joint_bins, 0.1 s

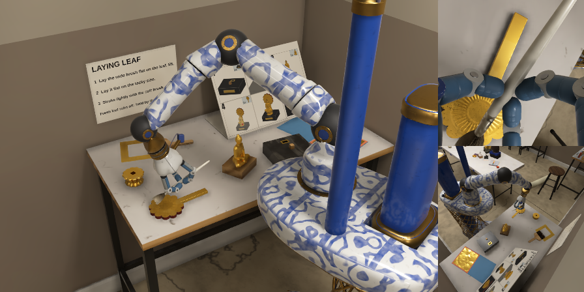R joints -5 59 43 93 -51 72 -92, 445 190 876, -12 -38 -92, -95 31 0, 11, tips 0 -16 132, 11 7 131, -10 7 131. Torso joints 589. Base. Camera -441 933 1763, 58 -60 -55, -73 -69 -3

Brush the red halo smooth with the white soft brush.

127 129 127 129 127 126 130 0 128 128 128 128 128 128 128 128 128 128 128 128 128
